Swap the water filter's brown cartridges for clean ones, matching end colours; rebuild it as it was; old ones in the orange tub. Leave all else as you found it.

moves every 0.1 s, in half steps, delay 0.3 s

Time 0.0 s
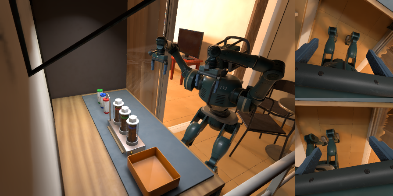C526 R528594557500600500432500573110e559561622 L593591482500600500431500572110e663551457

hold
R500498500 L500498500
R500490500e500490500 L500490500e500490500
R500480500e500478500 L500480500e500478500
R500470500e500468500 L500470500e500468500
R500462500e500462500 L500462500e500462500
R500452500e500456498 L500452500e498458500
R500448500e502454498 L500448500e498456502
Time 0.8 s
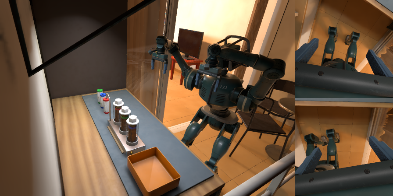C526 R528591557500600500432500573110e559557622 L593588482500600500431500572110e663547457

R500450500e502456498 L500452500e498456502
R500456500e500458500 L500456500e500458500
R500460500e500458500 L500458500e500458500
R500458500e500458500 L500456500e500458500
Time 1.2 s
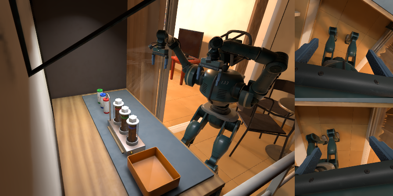C526 R528582557500600500432500573110e559550622 L593579482499600500431500572110e663540458

R500458500e500458500 L500460500e500458500
R500458500e500458500 L500460500e500458500
R500460500e500458500 L500460500e500458500
R500458500e500458500 L500458500e500458500
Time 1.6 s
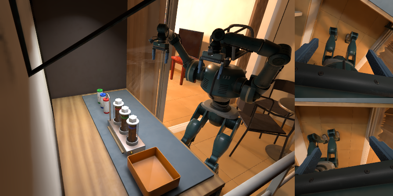C526 R528573557500600500432500573110e559541621 L593569482500600500431500572110e663531458

R500460500e500460500 L500460500e500458500
R500458500e500458500 L500458500e500458500
R500458500e500458500 L500456500e500458500
R500460500e500460500 L500460500e500460498
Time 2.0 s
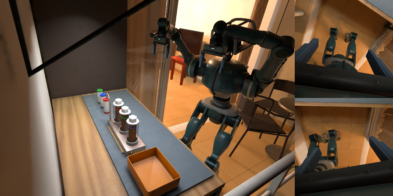C526 R528564557500600500432500573110e559532621 L593561482500600500431500572110e663522458

R500460500e500460500 L500460500e500460500
R500462500e500460500 L500462500e500460500
R500462500e500460500 L500460500e500458500
R500460500e500458500 L500460500e500458500
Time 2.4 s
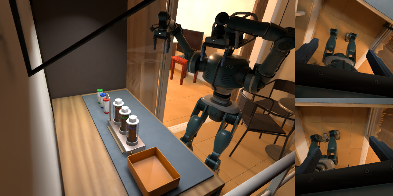C526 R528554557500600500432500573110e559521621 L593551482500600500431500572110e663511458

R500458500e500460500 L500460500e500460500
R500458500e500460500 L500460500e500460500
R500460500e500460500 L500460500e500460500
R500466500e498462502 L500464500e500460498
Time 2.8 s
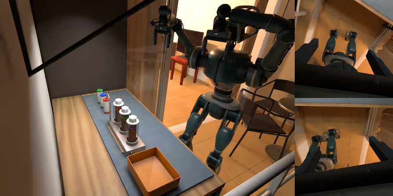C526 R528546557500600500432500573110e559514622 L593543482500600500431500572110e663504458

R500474500e497466505 L500474500e501462496
R500484500e498476502 L500484500e502474498
R500494500
hold
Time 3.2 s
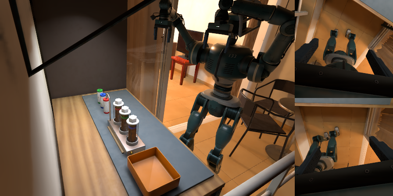C526 R529537557500600500432500573110e559504622 L593534482500600500431500572110e663494457

hold
hold
hold
B503500498
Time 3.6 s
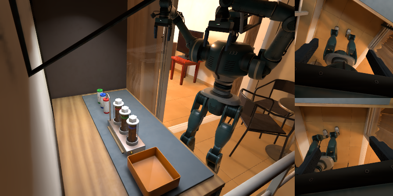C526 R528536557500600500432500573110e559503622 L593533482500600500431500572110e663493457

B512499494
B525497488
B538496481
B548495476
B555494473
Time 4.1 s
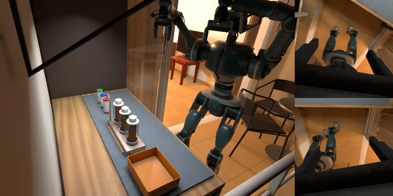C526 R526535557499600499433500574110e557503621 L589532480499600500432500574110e658493454

B561493470
B564493468
B564492467
B562492468
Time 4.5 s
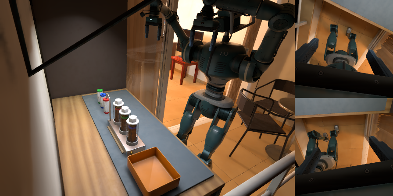C526 R510536553499600500438500578110e548503616 L568533472499600500437500578110e639493444

B559493470
B551495475
B542496479
B532497484
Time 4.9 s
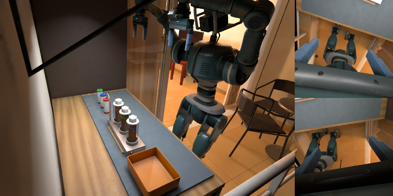C526 R488536550500600500446500584110e532503609 L538533464500600500445500584110e607493429

B519498490
hold
hold
hold
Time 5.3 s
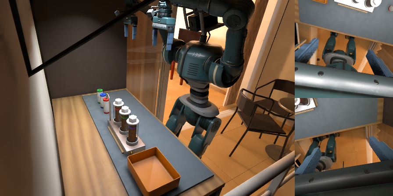C526 R475536549500600500451500587110e521503605 L520533460500600500450500587110e584493421

hold
hold
hold
hold
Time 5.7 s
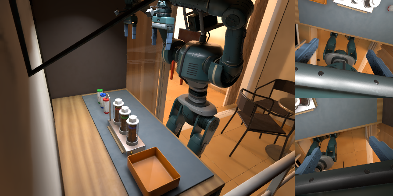C526 R475536549499600500451500587110e520503605 L520533460499600500450500587110e582493420

hold
R500502502
R498508511500504500500
R496516525500512498500
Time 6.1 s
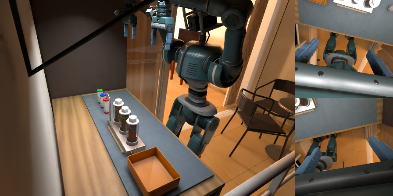C526 R475536549500600500451500587110e520503605 L520533460500600500450500587110e582493420

R494528539500520498500
R492542550499526496500
R495556556499530494500
R497572557499534492500e496572551
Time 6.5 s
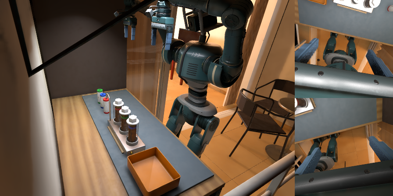C526 R474538553500600500456500590110e520505607 L520533460500600500450500587110e582493420

R500586551499534492500e490586550
R502598538500532490500e485594545
R507604519500530490500e479598534
R512608496502526489500e471604523
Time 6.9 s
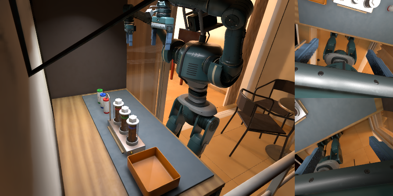C526 R473552564505600498478503597110e520516616 L520533460500600500450500587110e582493420

R514606475503520493500e461608506
R517598457503514495500e455604495
R519586440504508497500
R521574430504502501500e444584469
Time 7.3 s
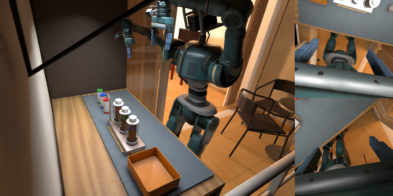C526 R475574566511599497499504600110e516537624 L520533460500600500450500587110e582493420

R522560425503500506500e447570458
R524544423502498510500e450556455
R523532429502496510500e451546449
R520524438500494510500e460534454
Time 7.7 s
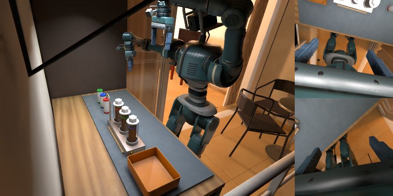C526 R480593551511599499503500600110e502561617 L520533460500600500450500587110e582492420

R518516450500496510500e470522464
R516510461499496508500e474514468
R510504474499498506500e482508477
R504502489
